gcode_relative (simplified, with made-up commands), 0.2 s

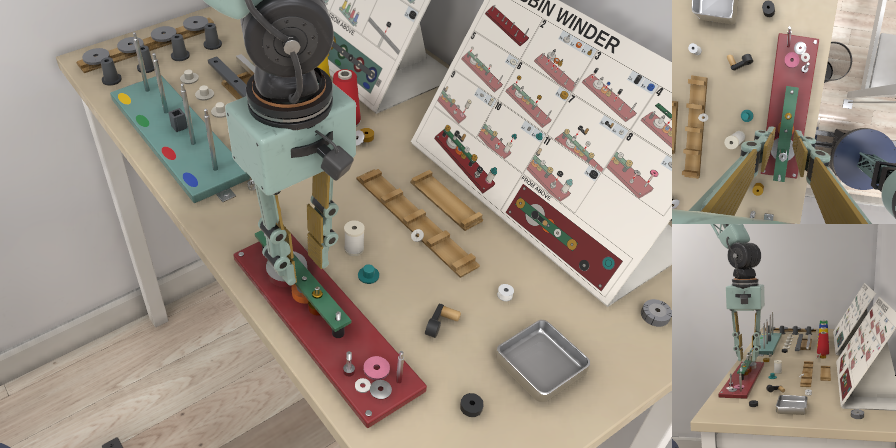R 673 -286 899, 0 0 -100, -100 0 0, 37. Camera 358 -846 1602, 39 59 -71, 83 -56 -1

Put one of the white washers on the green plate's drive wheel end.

G91 G1 X17.6 Y-2.2 Z11.3 A-1.6 B-1.7 C8.2 S36.6
